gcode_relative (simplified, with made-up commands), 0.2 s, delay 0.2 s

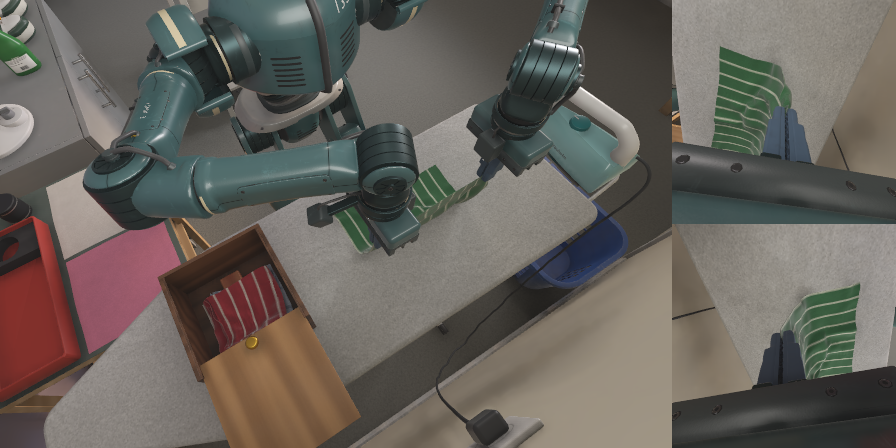R 479 -101 282, -1 1 -100, -100 2 1, 1. L 478 120 286, -1 1 -100, 100 -1 -1, 2. Base. Camera 660 -255 813, -40 19 -90, 52 85 -6

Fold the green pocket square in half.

T1 G91 G1 X24.4 Y-0.8 Z-17.9 A-0.2 B-0.1 C0.1 S0.0
T2 G91 G1 X24.1 Y0.3 Z-17.6 A0.0 B0.0 C0.0 S0.0
